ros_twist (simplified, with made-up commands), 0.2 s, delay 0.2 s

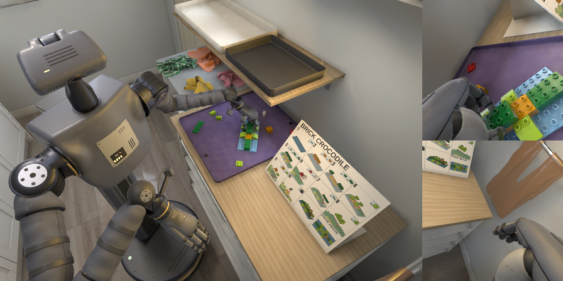R 417 -78 229, 0 0 -100, 99 15 0, 96, tips 15 -12 123, 21 106 124, 4 106 125, -13 107 122, -28 104 102. L 307 587 50, 1 1 -100, -95 -30 -1, 13, tips 17 -28 124, 16 -67 125, 6 -45 63, -10 -43 56, -22 -42 51. Base. Camera 676 -266 976, -40 54 -74, 85 53 -7

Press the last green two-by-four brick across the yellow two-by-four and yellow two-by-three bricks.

right_twist: {linear: {x: 0.000, y: 0.000, z: 0.000}, angular: {x: 0.00, y: 0.00, z: 0.00}}
right_gripper: {position: 0.096}
right_thumb: {thumb_x: 0.000, thumb_y: 0.000, thumb_z: 0.000}
right_index: {index_x: 0.000, index_y: 0.000, index_z: 0.000}
right_middle: {middle_x: 0.000, middle_y: 0.000, middle_z: 0.000}
right_ring: {ring_x: 0.000, ring_y: 0.000, ring_z: 0.000}
right_little: {little_x: 0.000, little_y: 0.000, little_z: 0.000}
left_twist: {linear: {x: -0.003, y: -0.002, z: -0.002}, angular: {x: -0.03, y: 0.05, z: 0.00}}
left_gripper: {position: 0.000}
left_thumb: {thumb_x: 0.000, thumb_y: 0.000, thumb_z: 0.000}
left_index: {index_x: 0.000, index_y: 0.000, index_z: 0.000}
left_middle: {middle_x: 0.000, middle_y: 0.000, middle_z: 0.000}
left_ring: {ring_x: 0.000, ring_y: 0.000, ring_z: 0.000}
left_little: {little_x: 0.000, little_y: 0.000, little_z: 0.000}
cmd_vel: {linear: {x: 0.000, y: 0.000}, angular: {z: 0.00}}
